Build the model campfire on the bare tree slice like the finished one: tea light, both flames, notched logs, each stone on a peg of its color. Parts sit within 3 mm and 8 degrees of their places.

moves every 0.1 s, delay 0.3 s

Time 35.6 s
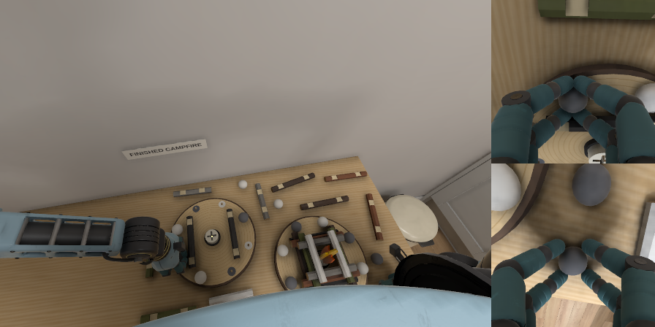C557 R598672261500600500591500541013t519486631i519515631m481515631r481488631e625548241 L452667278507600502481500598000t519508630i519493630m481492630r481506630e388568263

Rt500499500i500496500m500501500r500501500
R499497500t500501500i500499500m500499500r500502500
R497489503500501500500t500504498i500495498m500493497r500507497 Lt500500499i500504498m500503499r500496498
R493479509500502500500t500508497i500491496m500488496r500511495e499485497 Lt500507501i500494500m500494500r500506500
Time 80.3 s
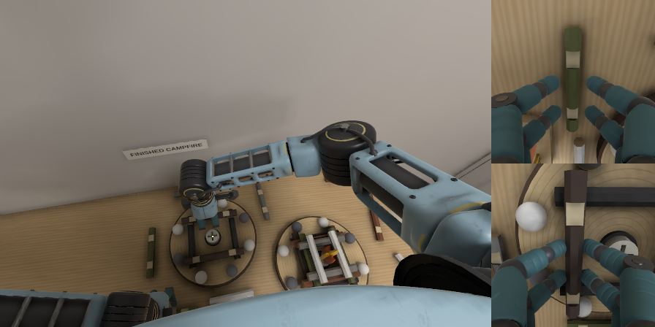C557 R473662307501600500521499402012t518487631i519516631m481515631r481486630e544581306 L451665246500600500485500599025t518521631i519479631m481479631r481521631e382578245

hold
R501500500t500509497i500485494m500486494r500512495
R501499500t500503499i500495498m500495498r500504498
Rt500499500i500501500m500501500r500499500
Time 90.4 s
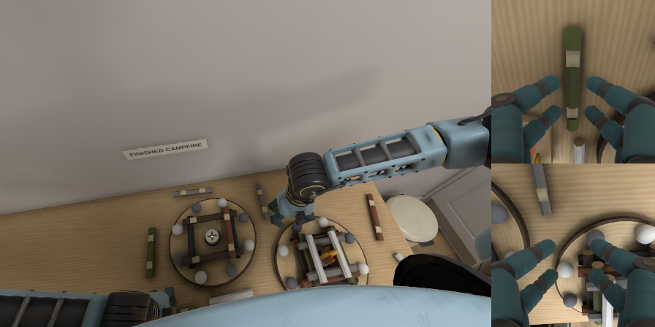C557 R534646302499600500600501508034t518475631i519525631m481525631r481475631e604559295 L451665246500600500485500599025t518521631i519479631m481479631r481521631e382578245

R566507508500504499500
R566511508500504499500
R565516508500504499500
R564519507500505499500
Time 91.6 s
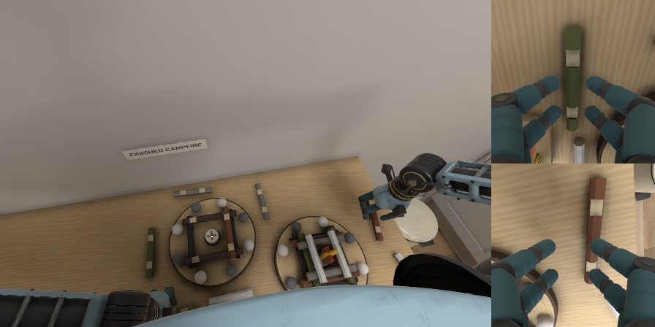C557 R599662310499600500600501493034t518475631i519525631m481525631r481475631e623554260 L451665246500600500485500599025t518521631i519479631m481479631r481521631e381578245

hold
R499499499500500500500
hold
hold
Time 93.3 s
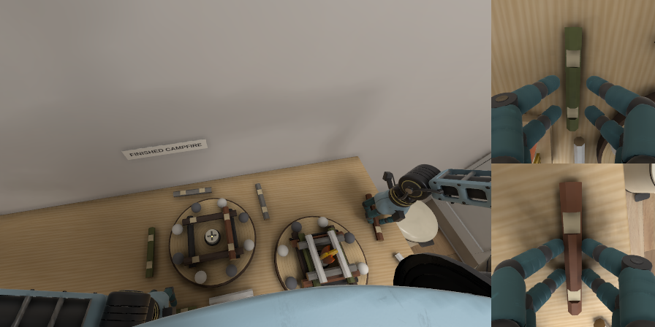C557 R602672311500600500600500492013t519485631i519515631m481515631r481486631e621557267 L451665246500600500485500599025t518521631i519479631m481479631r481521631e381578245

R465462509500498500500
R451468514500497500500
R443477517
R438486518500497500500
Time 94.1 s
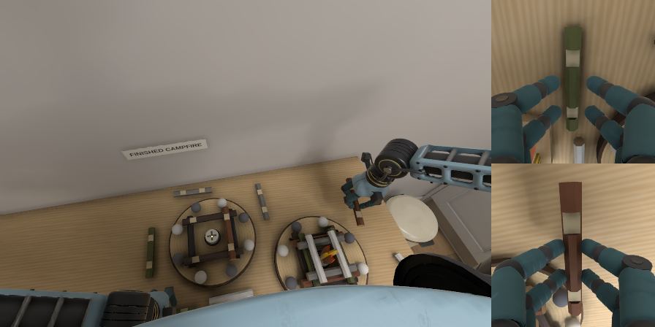C557 R576656319500600500600500496012t519485630i519514631m481515631r481486631e619557273 L451665246500600500485500599025t518521631i519479631m481479631r481521631e382578245

R434497509500497501500e465509544
R433498506500497500500
R434497503500497500500
R433497499501497501500
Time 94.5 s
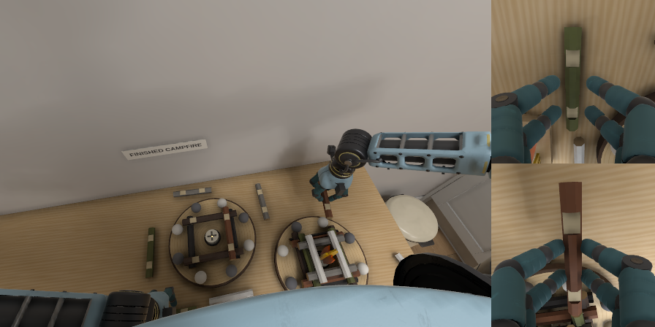C557 R553655323500600500600500500012t519485630i519514631m481515631r481486631e609561289 L451665246500600500485500599025t518521631i519479631m481479631r481521631e382578245

R434497495501497501500
R435497490501497501500
R436497486500496500500
R436497481
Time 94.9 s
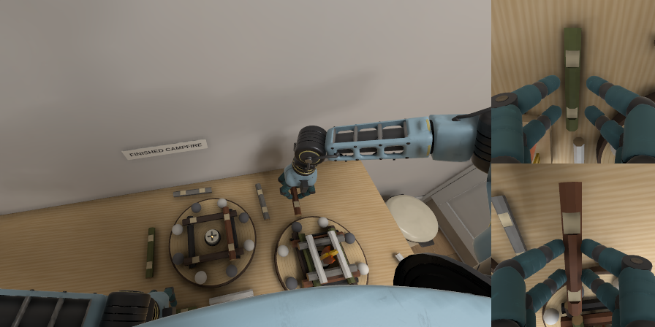C557 R531654324500600500600500503012t519485630i519514631m481515631r481486631e595564301 L451665246500600500485500599025t518521631i519479631m481479631r481521631e382578245

R438497477500497501500e449508517
R440497472500497501500e450507513
R442497468500497501500e449508509
R444497465500497501500e450512504
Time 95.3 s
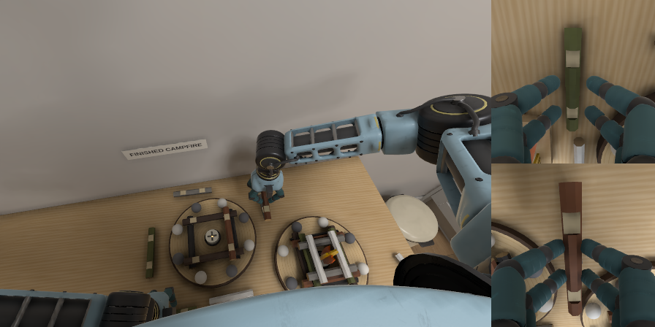C557 R508653318501600500600499507012t519485630i519514631m481515631r481486631e578568309 L451665246500600500485500599025t518521631i519479631m481479631r481521631e382578245

R445498464500497501500e449513500
R445499463500497501500e448512497
R445500463500497501500
R447503464500497501500
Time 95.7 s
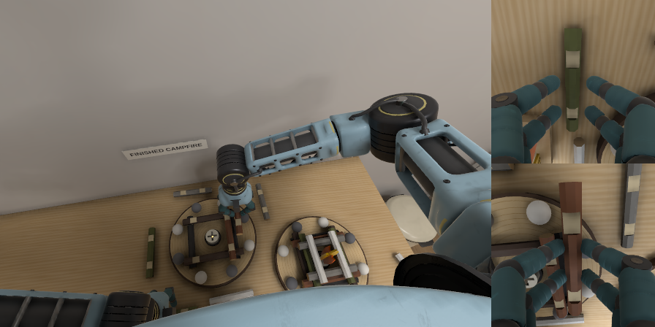C557 R488653307501600500599500511012t519485630i519514631m481515631r481486631e560572311 L451665246500600500485500599025t518521631i519479631m481479631r481521631e382578245

R451506467501497501500
R462511474
R476514482
R489511491500499501500
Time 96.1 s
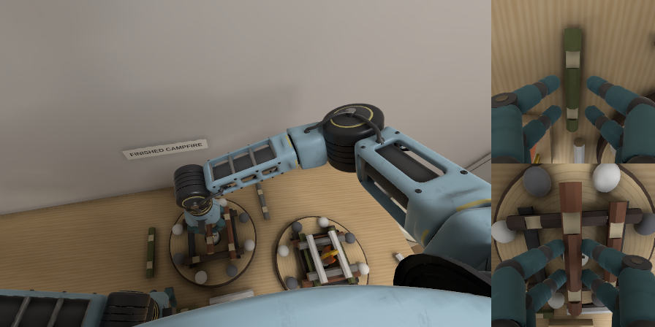C557 R470654295501600500599499514012t519485630i519514631m481515631r481486631e541575308 L451665246500600500485500599025t518521631i519479631m481479631r481521631e382578245

hold
hold
hold
hold
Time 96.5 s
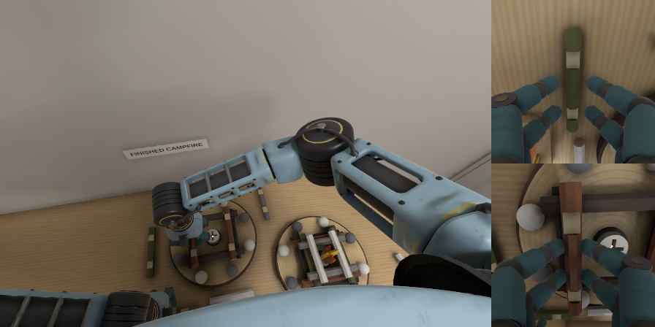C557 R463657291500600500599500516012t519485630i519514631m481515631r481486631e534578304 L451665246500600500485500599025t518521631i519479631m481479631r481521631e382578245

hold
hold
R502500500
hold
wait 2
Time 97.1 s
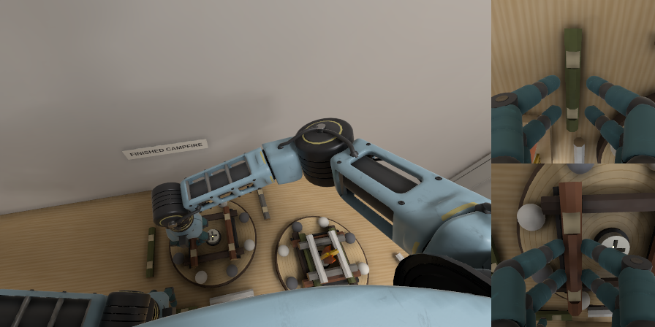C557 R463658291500600500599500516012t519485630i519514631m481515631r481486631e535578304 L451665246500600500485500599025t518521631i519479631m481479631r481521631e382578245

R502504500 L502508499t500504500i500496500m500495500r500504500
R502508500499500500500 L503515499
R502510500 L503519499m500496500
R501508499 L502517499501501500500
R501505499 L501511499
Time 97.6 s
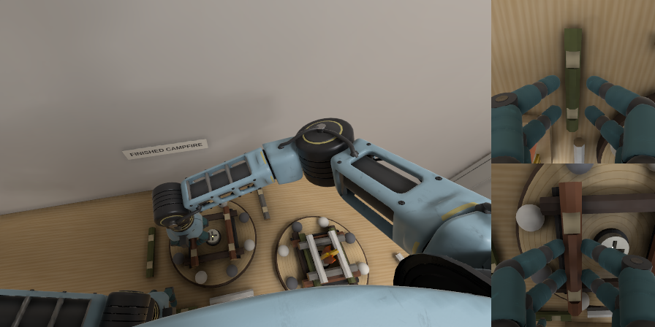C557 R463658291500600500599500516012t519485630i519514631m481515631r481486631e535579304 L451666246500600500484500599029t518523631i519478631m481478631r481522631e383579246

hold
L501501499500500500500
hold
hold
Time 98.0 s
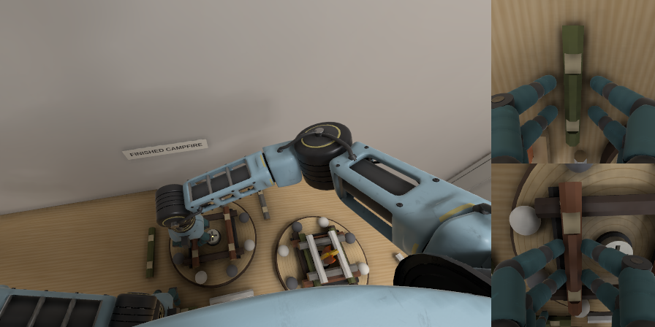C557 R463661291500600499599500516012t519485630i519514631m481515631r481486631e534580303 L452672245500600500485500599033t518525631i519475631m481475631r481525631e384581246

R501499500t500508497i501486494m501487494r501513494 Lt500495500i500505500m500505500r500495500
Rt500503499i500495498m500495498r500505498
Rt500499500i500501500m500501500r500499500 Lt500495500i500506500m500505500r500495500
R501498499t500497500i500503500m500503500r500497500 Lt500495500i500506500m500505500r500495500
R501497499t500495500i500505500m500505500r500495500 Lt500495500i500505500m500505500r500495500
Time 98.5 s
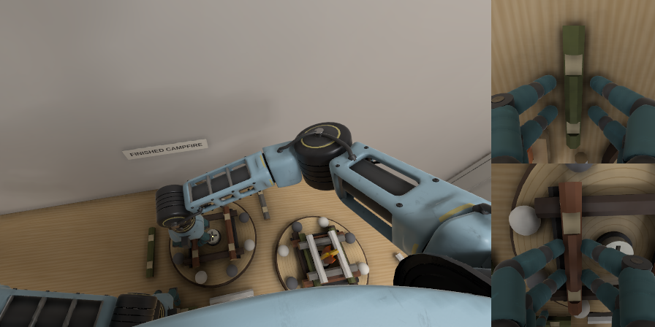C557 R463661291500600499599500516013t519485630i519514631m481515631r481486631e534580304 L452672245500600500485500599029t518522631i519477631m481477631r481523631e384581246

R501494499t500490500i500510500m500509500r500489500 Lt500495500i500505500m500505500r500495500
R501487499t500493500m500507500r500491500 Lt500495500i500505500m500505500r500495500
R501481500i500505500r500494500 Lt500499500i500501500m500505500r500495500
R501484500r500498500 Lt500497499i500505498m500504499r500496499
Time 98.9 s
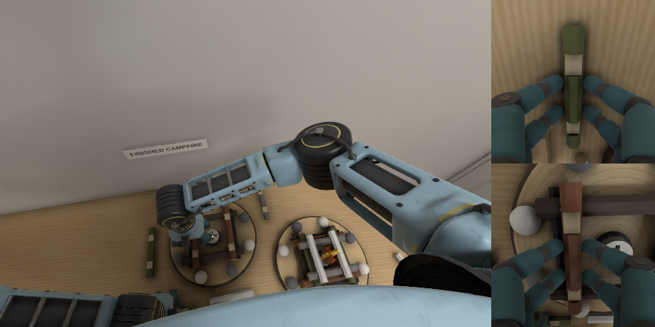C557 R463661291500600499599500516021t519481631i519518631m481519631r481482631e535579304 L452672245500600500485500599017t518516631i519483631m481483631r481517631e384581246

Lt500492497i500513495m500511496r500489496
Lt500488495i500519492m500517492r500483492
Lt500488495i500519492m500518492r500482492
Lr500483492
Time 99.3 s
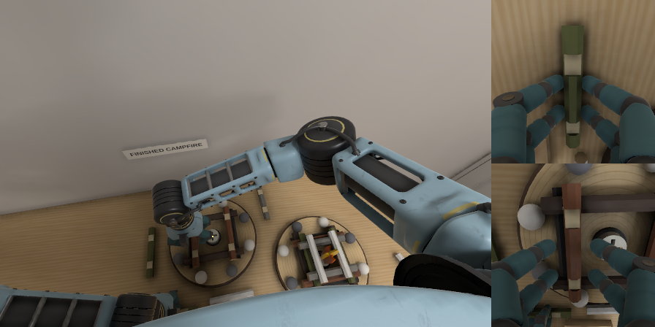C557 R463655291500600499599500516033t519475631i519525631m481525631r481475631e535577305 L452672245500600500485500599014t518515632i519484632m481484632r481515632e384581246

hold
hold
hold
hold
hold
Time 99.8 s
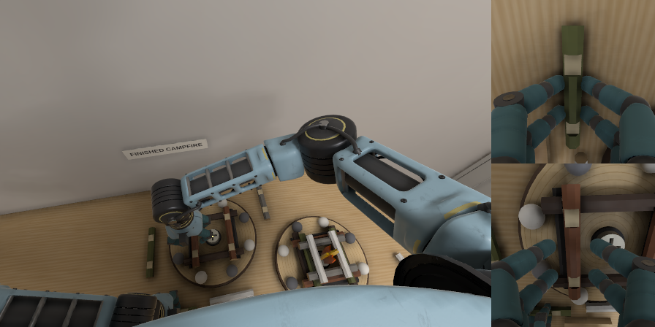C557 R463655291500600499599500516033t519475631i519525631m481525631r481475631e535577305 L452672245500600500485500599012t518514631i519485631m481485631r481514631e384581246

R511497505 L504490504
R522495512 L509480510
R536493522501499500500 L517471521500499500500e505494518
R546492528 L524467531e511494528
R552493533 L529466540
R554495534500499499500 L532468544500499500500
R554498534500498499500 L534474546
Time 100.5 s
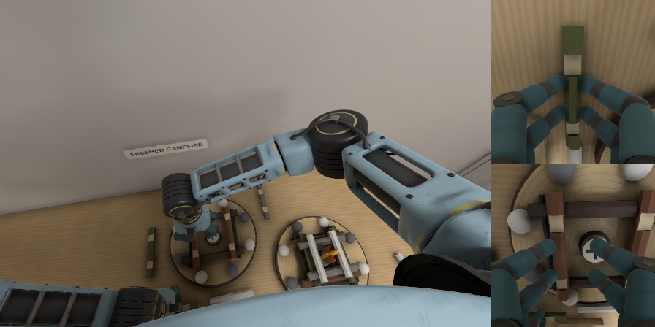C557 R471654296500600500599500516033t519475631i519525631m481525631r481475631e546574309 L455665250500600500485500599012t518514631i519485631m481485631r481514631e386580251

R554501533 L535481547500499500500
R554506533 L535489548500499500500
R553512532500499500500 L534496546
R550519531 L527503536501499500500
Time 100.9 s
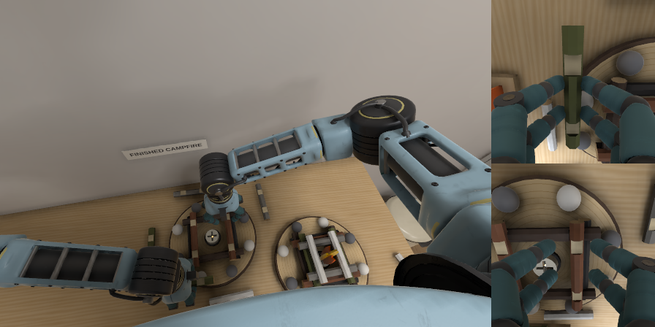C557 R489652308500600500598500518033t519475631i519525631m481525631r481475631e563570311 L466655265500600500484500599012t518514631i519485631m481485631r481514631e394579263

R544524527500498500500 L518508524
R532526519501499499500 L509508511
R519523511
R508515504 L500501500
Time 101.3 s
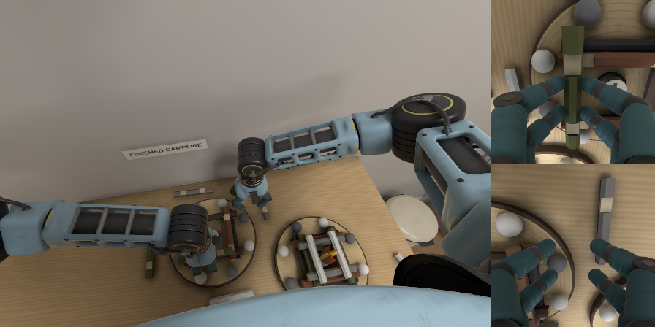C557 R507657319499600499598501519033t519475631i519525631m481525631r481475631e576570308 L476654280500600499483500598012t518514631i519485631m481485631r481514631e403581271

hold
hold
hold
hold
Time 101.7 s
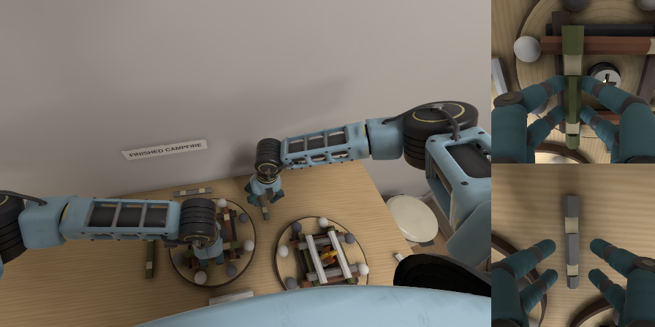C557 R514665324500600500598500520033t519475631i519525631m481525631r481475631e578572307 L478656282500600500482500598012t518514631i519485631m481485631r481514631e405582272

hold
R499499499 L499500499
hold
R499499499
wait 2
L500504498
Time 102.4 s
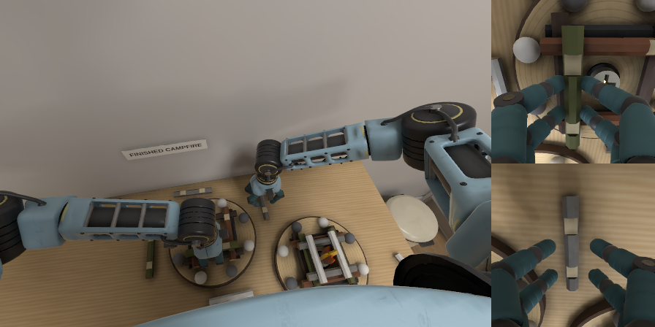C557 R514665323500600500598500520033t519475631i519525631m481525631r481475631e578572307 L477656282500600500482500598012t518514631i519485631m481485631r481514631e404582272

L500507498
L500509498
L500508498
hold
L500502499
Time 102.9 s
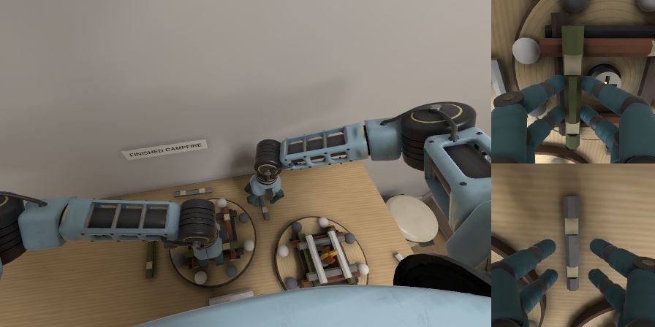C557 R514665323500600500598500520033t519475631i519525631m481525631r481475631e578572307 L477657282500600500482500598012t518514631i519485631m481485631r481514631e405582271

hold
hold
Lt500495498i500510496m500509496r500492497
L500499499t500501500i500501500m500501500r500501500
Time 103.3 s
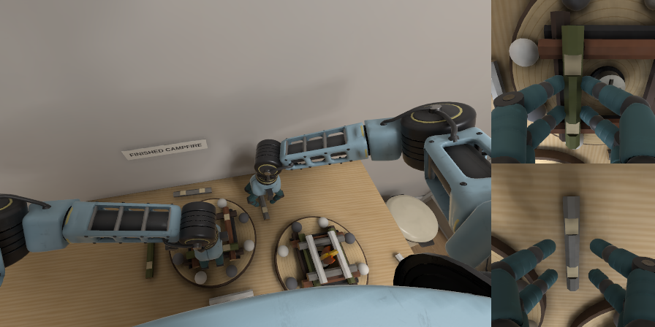C557 R514665324500600500598500520033t519475631i519525631m481525631r481475631e578572307 L478659282500600500482500598013t518514631i519485631m481485631r481515631e405583271

Lt500502500i500498500m500498500r500502500
Lt500504500i500496500m500496500r500504500
L500497499t500509500i500490500m500490500r500509500e500496503
L499495499t500509500r500509500
L496489499500504500500t500506500r500506500
L490484500500509500500i500498500
L477483500500522500500m500499500
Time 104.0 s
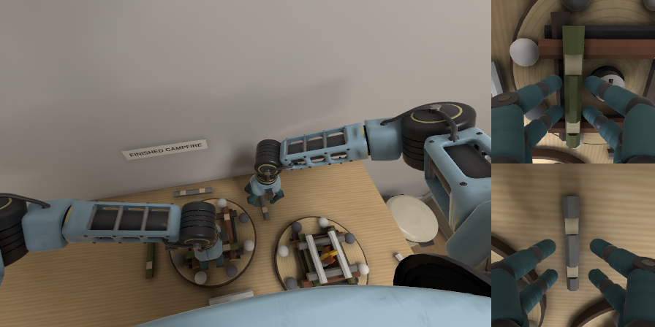C557 R514665323500600500598500520033t519475631i519525631m481525631r481475631e578572307 L477658282500600501482499598029t518523631i519477632m481477631r481523631e405582272

L464486501500534500500
L455491501500543500500
L451495501499547500500
L450500501499548501500e469471478
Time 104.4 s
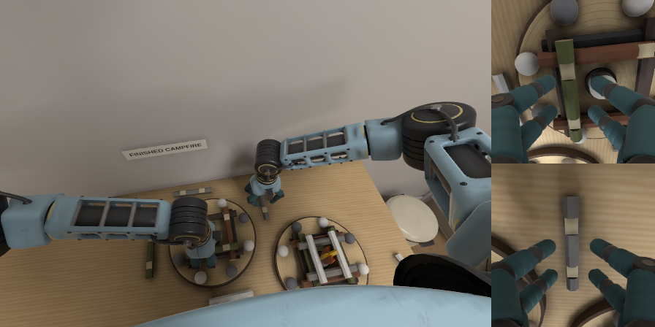C557 R513665323500600500598500520033t519475631i519525631m481525631r481475631e578572307 L471653282500600501504499600034t518525631i519475632m481475631r481525631e398576270

L450504501500549501500e472474475
L450510501500549501500e476478475
L450516501500548500500e479483474
L451521501500547500500e483488476
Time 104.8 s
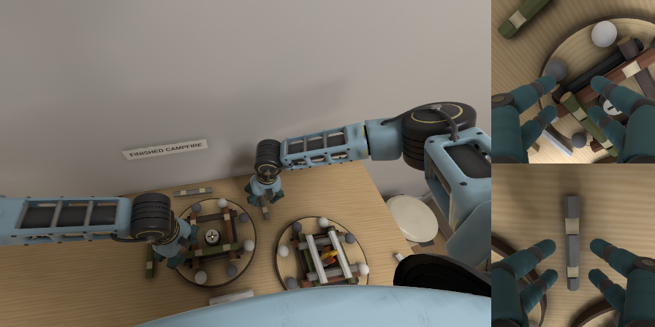C557 R514665323500600500598500520033t519475631i519525631m481525631r481475631e578572307 L454653283500600500557500582034t518525631i519475632m481475631r481525631e387566262

L454523501500545500500e486498474
L464523501500535501500
L475521499500524501500
L487513499500513501500
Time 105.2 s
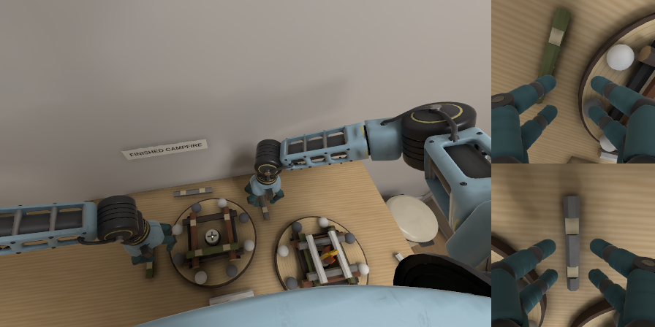C557 R514664324500600500598500520033t519475631i519525631m481525631r481475631e578572307 L437659284501600500592499538034t518525631i519475632m481475631r481525631e380562253

L495506499
hold
hold
hold
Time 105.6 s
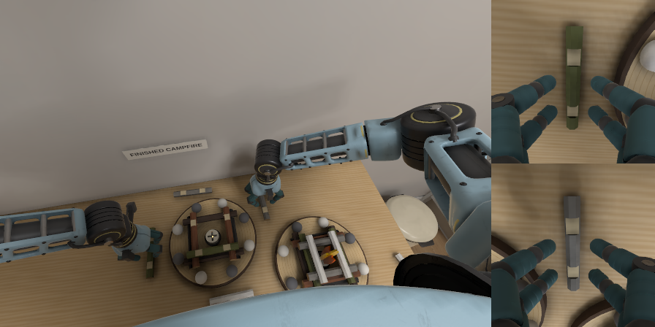C557 R514665324500600500598499520033t519475631i519525631m481525631r481475631e578572307 L430665284500600499598500517034t518525631i519475632m481475631r481525631e379563250

hold
hold
L502499500
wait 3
L501508499t500495500i500506500m500506500r500495500
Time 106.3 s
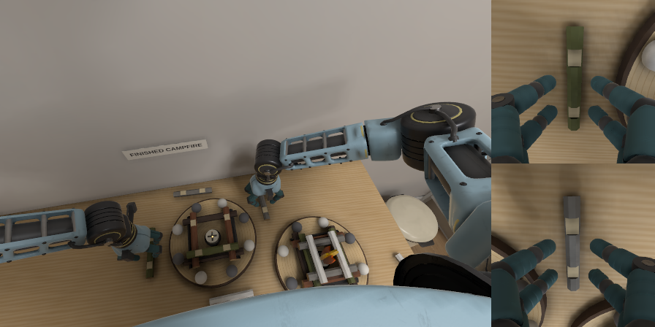C557 R514665324500600500598499520033t519475631i519525631m481525631r481475631e578572307 L430665284500600500599500517034t518525631i519475632m481475631r481525631e380563251

L501515499
L501519499t500495500i500506500m500506500r500495500
L500517499t500495500i500506500m500506500r500495500
L500511499501500500500t500495500i500506500m500506500r500495500
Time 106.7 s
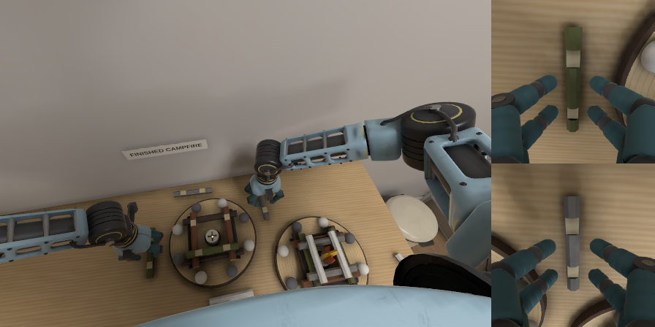C557 R514665324500600500598499520033t519475631i519525631m481525631r481475631e578572307 L430667284500600500599500517027t518522631i519479632m481478631r481522631e380564252

Lt500495500i500506500m500506500r500495500
Lt500495500i500506500m500506500r500495500
Lt500499499i500503499m500502499r500499499
Lt500495498i500509496m500508497r500492497
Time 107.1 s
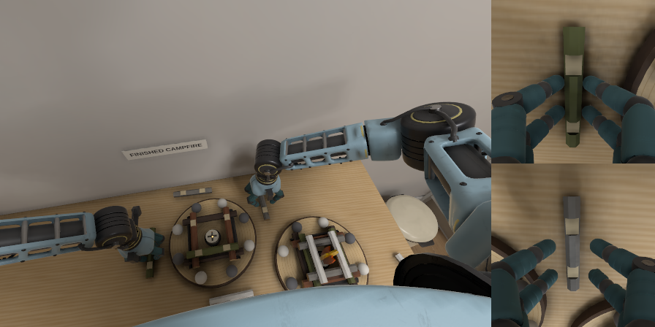C557 R514665323500600500598499520033t519475631i519525631m481525631r481475631e578572307 L430672284500600500599500517016t518516631i519484632m481484632r481517631e381567253

L501498499500499500500t500491496i500516493m500515493r500486494
L505488501500495500500t500487495i500519491m500518491r500482492
L511476504500489500500m500517492
L522463509500478500500
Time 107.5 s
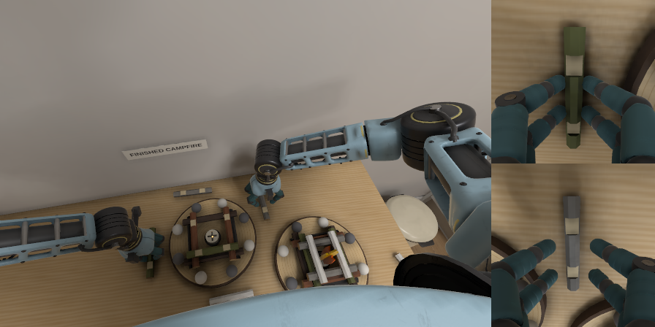C557 R514665324500600500598499520033t519475631i519525631m481525631r481475631e578572307 L430672284500600500598500517013t518516631i519486631m481486631r481516631e381567253

L532455514500468500500
L541453517500459500500e510493522
L545455519500454500500
L547463520500452500500
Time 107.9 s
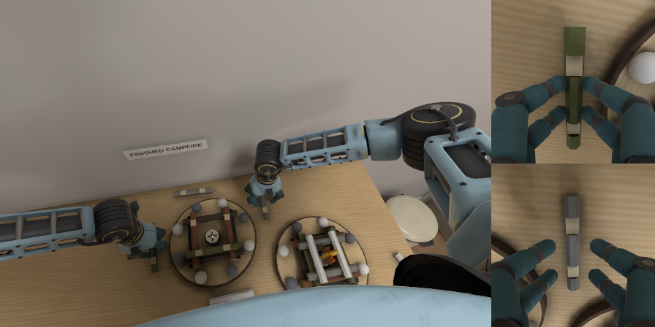C557 R514665324500600500598499520033t519475631i519525631m481525631r481475631e578572307 L437661287500600500592500539012t518515631i519486631m481487631r481515631e381565254

L547473520500452500500
L547487520500451500500
L547500520500451500500
L546511519500452499500
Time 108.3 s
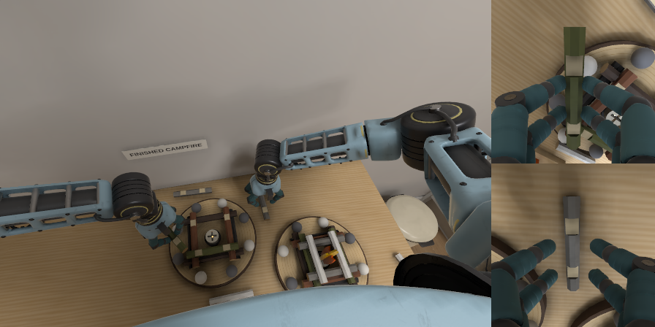C557 R514665323500600500598499520033t519475631i519525631m481525631r481475631e578572307 L452648294500600500558500582012t518515631i519486631m481487631r481515631e387564264

L543518518500456499500e539523524
L533521513501465500500
L522520509501476500500
L511514504501487500500
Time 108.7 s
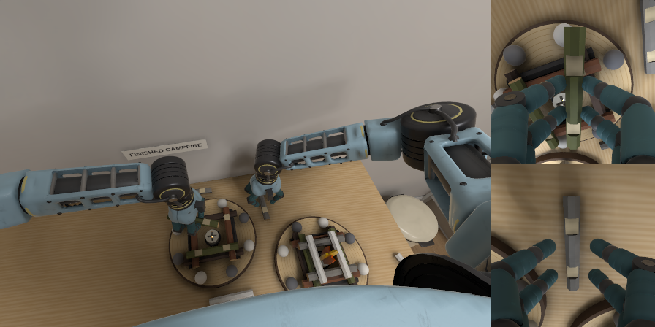C557 R514665323500600500598499520033t519475631i519525631m481525631r481475631e578572307 L468650301500600499504501600012t518515631i519486631m481487631r481515631e400572274

hold
hold
hold
hold
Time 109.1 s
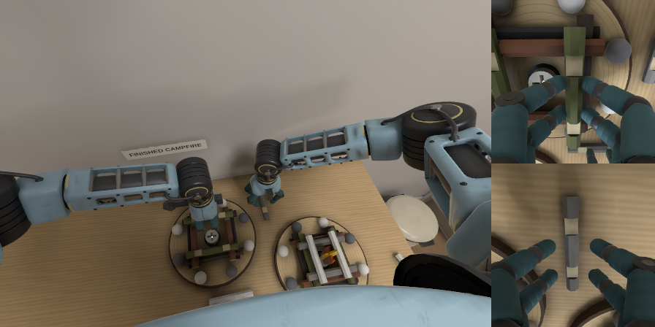C557 R514664323500600500598500520033t519475631i519525631m481525631r481475631e578572307 L473655303499600499482500598012t518515631i519486631m481487631r481515631e406576276

hold
hold
L499500499
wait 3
R499508499t500504501i500494500m500495500r500505500 L500504499
R499515499 L500508499
R499519499t500504500r500505500 L500510499
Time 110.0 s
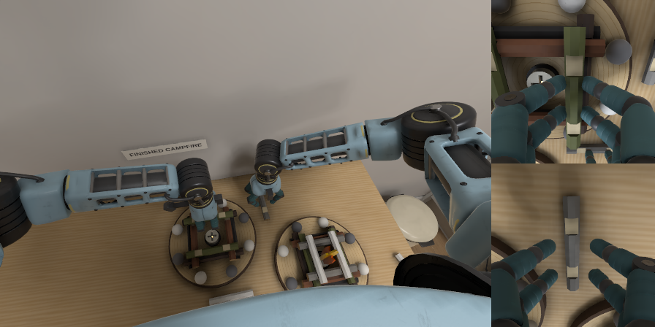C557 R514665323500600500598500520033t519475631i519525631m481525631r481475631e578572307 L473655303500600500482500598012t518515631i519486631m481487631r481515631e406576276

R500517499500499501500t500506500i500494500m500495500r500505500 L499508499
R500511499t500506500i500494500m500495500r500505500 L500505499
Rt500505500i500494500m500495500r500505500
R500501499500500500500t500505500i500494500m500495500r500505500
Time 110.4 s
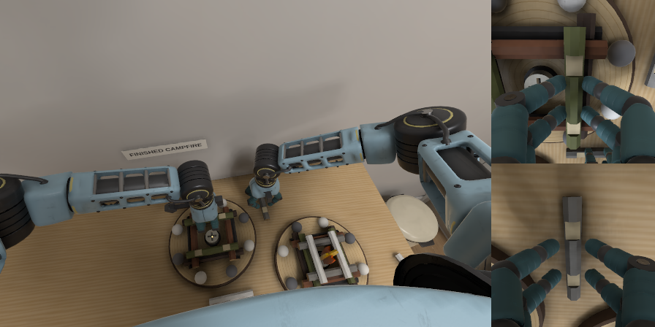C557 R513670323500600500598500520022t519480631i519519631m481520631r481480631e576574307 L473658303500600500482500598012t518515631i519486631m481487631r481515631e407577276

Rt500501500i500499500m500495500r500505500
Rt500503499i500495498m500497499r500504499
Rt500507497i500488495m500491496r500510496 Lt500491497i500514494m500512495r500487495
Rt500512495i500482492m500484493r500516493 Lt500497499i500505498m500504498r500496498
Rt500513495i500480491m500483492r500518492 Lt500501500i500499500m500499500r500501500
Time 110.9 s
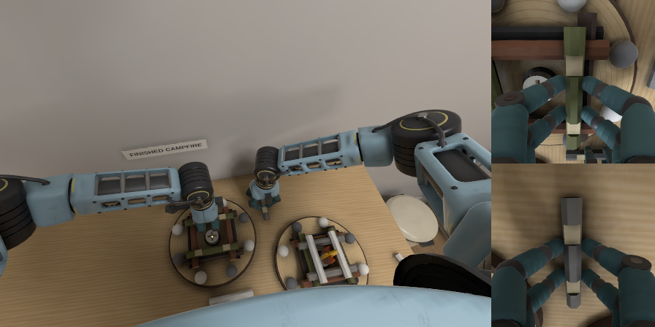C557 R513671324500600500598500521014t519484632i519515632m481516631r481485632e576575307 L473659303500600500482500598012t518515631i519487631m481487631r481515630e407578276

Rt500512495r500517492 Lt500503500i500497500m500497500r500503500
Lt500505500i500495500m500495500r500505500
Lt500510500i500489499m500489500r500510500
Lt500507500i500491499m500491500r500507500
Li500494500m500494500
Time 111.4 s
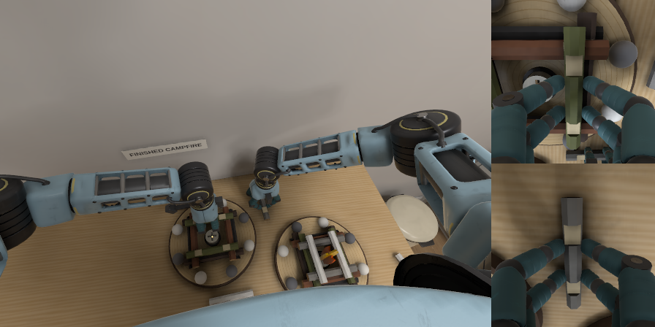C557 R513672323500600500598500521012t519486631i519514631m481515631r481486631e576575306 L473659303500600500482500598019t518518631i519483631m481483631r481518631e407578276

R499498499 Lm500498500
R497490496
R493481492 L500499499
R485471483500501500500 L500497499
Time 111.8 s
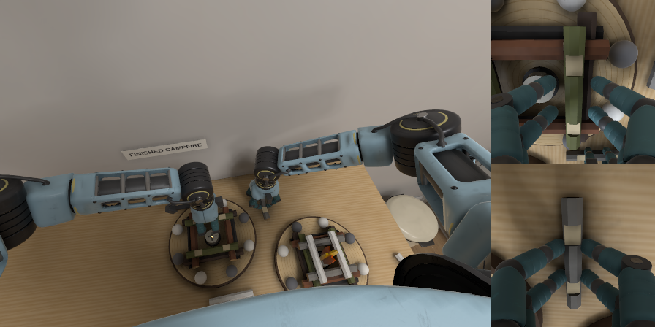C557 R513672323500600500598500521012t519486631i519514631m481515631r481486631e576575306 L473659303500600500482500598034t518525631i519475631m481475631r481525631e407578276

R476465475 L499494499
R469463468500502500500e486488508 L496488500
R466465464 L490482501
R464470462500502500500 L476479505
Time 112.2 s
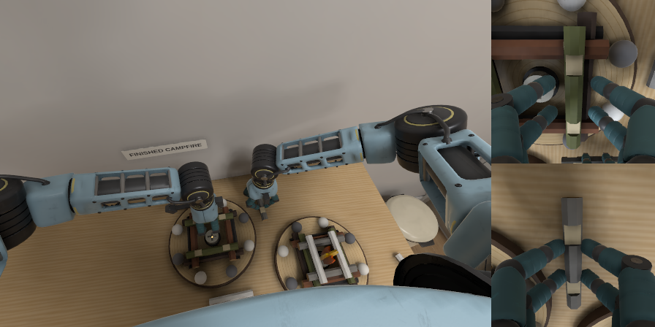C557 R509663319500600500598500520012t519486631i519514631m481515631r481486631e576572307 L473658303500600500482500598034t518525631i519474631m481475631r481525631e407577276

R462476460 L461479509500501500500
R461485460499502500500 L448483512
R463493461 L443488513500502500500
R471501469 L441497514
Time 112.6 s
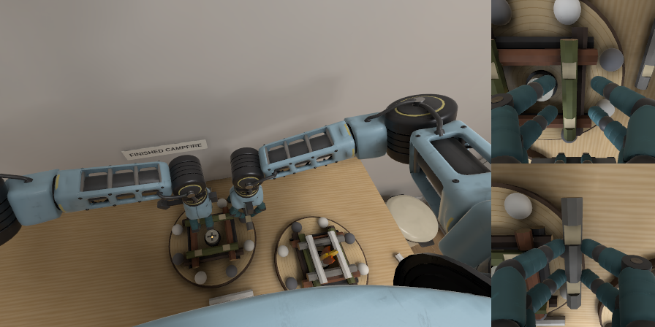C557 R496652306500600501598500518012t519486631i519514631m481515631r481486631e568570310 L466652305500600500483500598034t518525631i519474631m481475631r481525631e401573274

R481506479500501500500 L441506514500502500500
R491507489 L444514513
L449519512
L462520509500501501500
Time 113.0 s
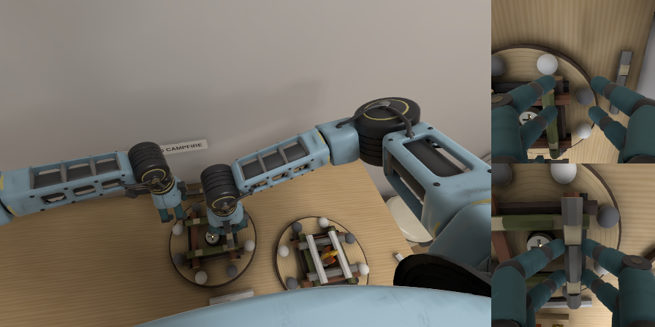C557 R486652295500600500599500516012t519486631i519514631m481515631r481486631e558573310 L447650310500600500485500599034t518525631i519474631m481475631r481525631e391569265

L476518505
L489511502
L496505500
hold
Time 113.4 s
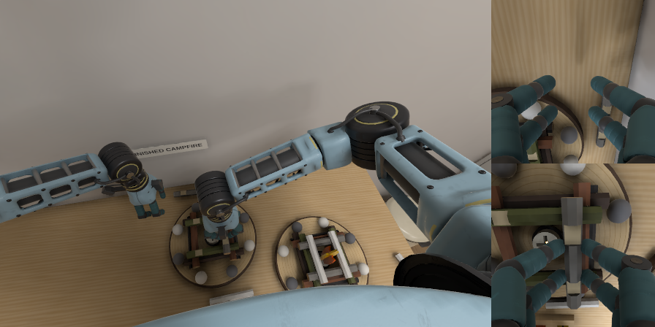C557 R485653294500600500599500516012t519486631i519514631m481515631r481486631e556574310 L432657314500600500486500599034t518525631i519475631m481475631r481525631e387569261

L501500499
hold
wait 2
R502500499 L502499499
hold
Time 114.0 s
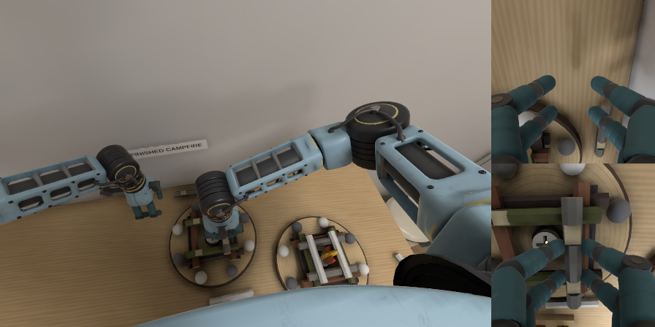C557 R485653294500600500599500516012t519486631i519514631m481515631r481486631e556574310 L430658314500600500486500599034t518525631i519475631m481475631r481525631e387570261

R502500500
hold
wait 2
R500504499500499500500
R499508499
